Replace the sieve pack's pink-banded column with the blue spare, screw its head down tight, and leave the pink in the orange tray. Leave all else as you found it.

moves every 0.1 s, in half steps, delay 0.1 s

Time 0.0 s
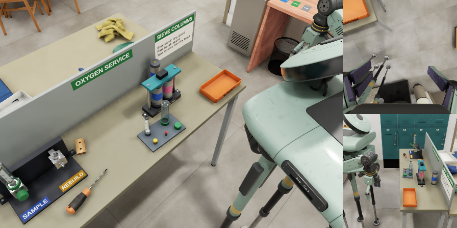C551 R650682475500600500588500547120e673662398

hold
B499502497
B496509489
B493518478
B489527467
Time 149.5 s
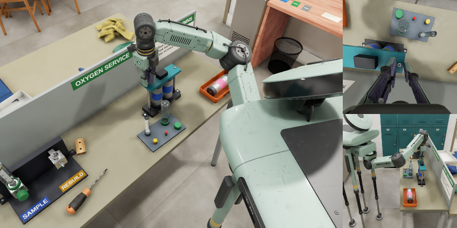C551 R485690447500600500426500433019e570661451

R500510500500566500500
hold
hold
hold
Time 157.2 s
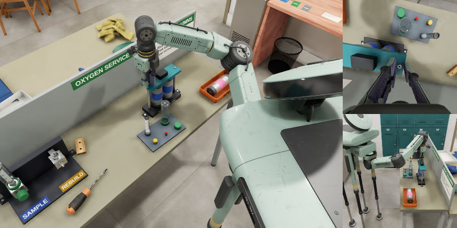C551 R485692447499600500461500408019e570663452

R500502500500472500500
R500500500
R500500500500500500488
hold
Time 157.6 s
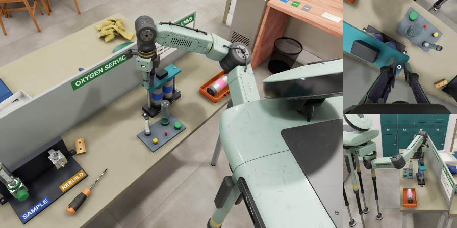C551 R485692447499600500473500404019e569665453

hold
hold
hold
hold
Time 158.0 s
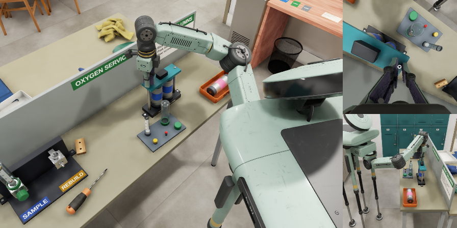C551 R485692447499600500472500404008e569665452

R500500500500500500497
hold
hold
hold
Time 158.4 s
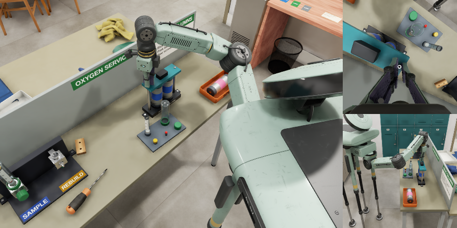C551 R485692447499600500472500404008e569665453

hold
R499500501500546500500
R499498501500592500500e507474490
R499498501500618500500
R499498501500620500500e511462486
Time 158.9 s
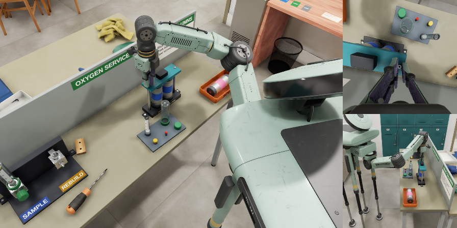C551 R485692447499600500429499430008e571661451

R499498501500618500500e513460484
R499500501500618500500
R499500501500616500500
R499500501500616500500e503488494
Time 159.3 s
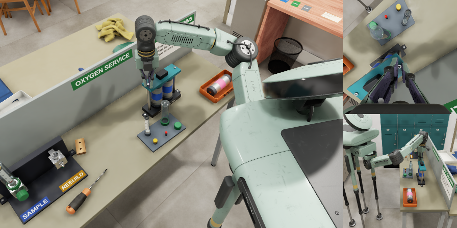C551 R485692447500600500400500505008e573655449

R499500501500618500500
R500500503500618500500e500498500
R501500501500618500500
R501500501500618500500e501504501
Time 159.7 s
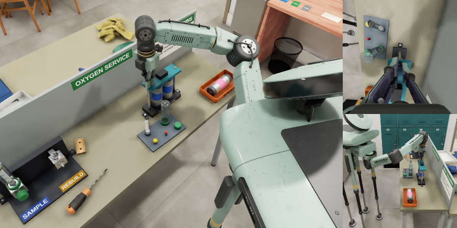C551 R485692447500600500436500577008e573653448

R500500500500620500500e499510504
R500500500500616500500e499508504
R500500500500618500500
R500500500500618500500e503496497
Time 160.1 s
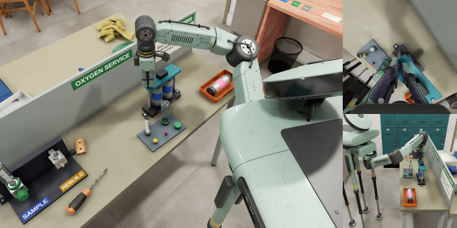C551 R486692447500600500514500599008e573653448

R500500500499620501500e500508503
R500500500499616501500e500508503
R500500500500616500500
R500500500500618500500e501496499
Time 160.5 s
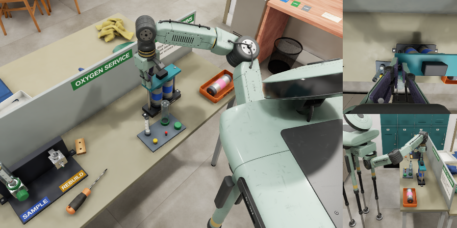C551 R486692447500600500582500557008e573653448

R500500500500620500500e499508504
R500500500500618500500e499506504
R500500500500618500500e499502501
R500500500500618500500e501498499
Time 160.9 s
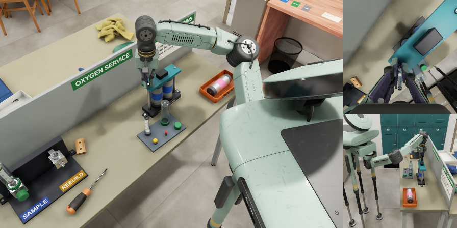C551 R486692447500600500597500477008e573654448

R500500500500618500500
R500500500500608500511
R500500500500574500500e501490496
hold
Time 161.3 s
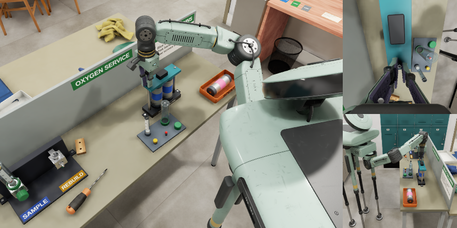C551 R486692447500600500558500418014e574652447

hold
R499500499500492500500
R499500499500454500500
R500498500500412500500
